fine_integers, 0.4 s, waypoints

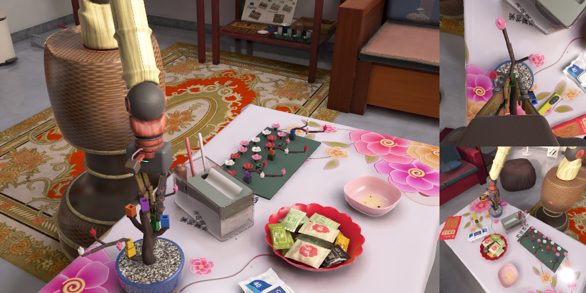R 520 -443 164, 2 -7 -100, 97 24 0, 12. Base. Camera 1082 -1112 855, -42 75 -51, 87 49 -1
52011,-44280,16391,18981,24221,-674,1205,0,0,0

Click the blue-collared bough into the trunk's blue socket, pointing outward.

52049,-44312,16616,18970,24195,-705,2420,8,-20,0
